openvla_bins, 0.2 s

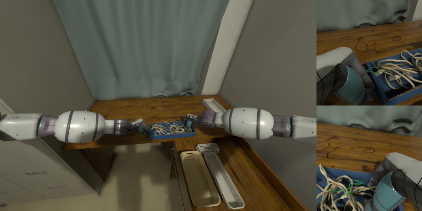R 201 168 833, -40 74 55, 10 -56 82, 16, tips 21 33 154, 23 83 155, 8 55 93. L -85 197 784, 50 70 51, 1 58 -81, 0, tips 21 -45 152, 27 -61 154, 9 -54 86. Base. Head 0 36. Camera 749, 0 -81 -58

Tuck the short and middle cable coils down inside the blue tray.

129 126 127 128 128 128 33 128 128 127 128 128 128 128 128 128 128 128 128 128 128 128 0 128 128 128 128 128 128 128 128 128 128 128 128 128 128
